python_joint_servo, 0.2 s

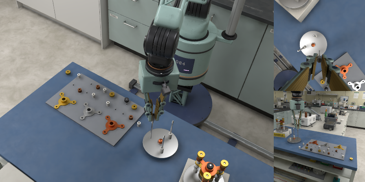R joints -1 31 91 0 58 -28, 828 12 1033, 0 0 -100, 48 -88 0, 14. Torso joints 27. Base. Camera 1555 172 1939, -65 -21 -73, -34 94 4
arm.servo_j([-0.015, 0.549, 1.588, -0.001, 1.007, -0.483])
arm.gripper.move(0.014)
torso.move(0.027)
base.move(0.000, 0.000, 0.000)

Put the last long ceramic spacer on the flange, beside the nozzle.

arm.servo_j([-0.015, 0.552, 1.592, -0.001, 0.999, -0.483])
arm.gripper.move(0.000)
